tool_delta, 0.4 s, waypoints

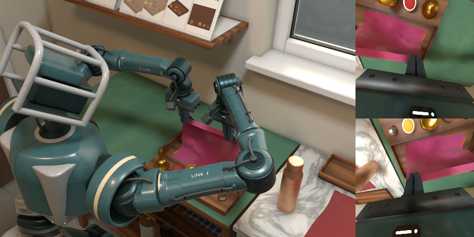R 149 797 960, 10 99 10, -79 2 61, 2. L 10 804 1068, 7 99 12, -80 -1 60, 2. Base. Camera 983, -1 60 80, 100 2 0

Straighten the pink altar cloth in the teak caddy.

R448500567499496500501 L448498566500497500498 B500500500
